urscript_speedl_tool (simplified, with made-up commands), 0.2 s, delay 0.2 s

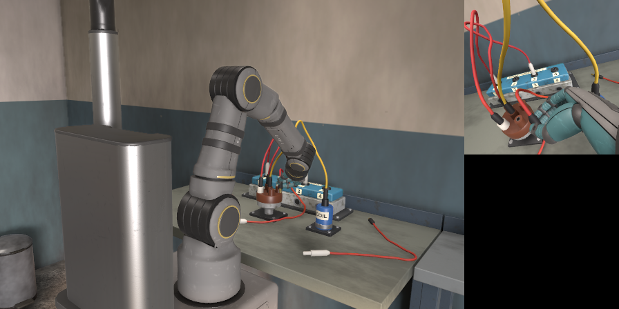R 159 318 1161, -58 54 61, 81 28 52, 8, tips 13 30 104, 18 51 105, 4 50 105. Base. Camera 463, 0 19 98, 100 -1 0

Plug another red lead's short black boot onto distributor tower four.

speedl(in_tool([0.060, 0.073, 0.065, 0.01, 0.55, -0.46]), a=5)
rq_move(254)
set_thumb([0.000, 0.000, 0.000])
set_index([0.000, 0.000, 0.000])
set_middle([0.000, 0.000, 0.000])
set_base([0.000, 0.000, 0.00])
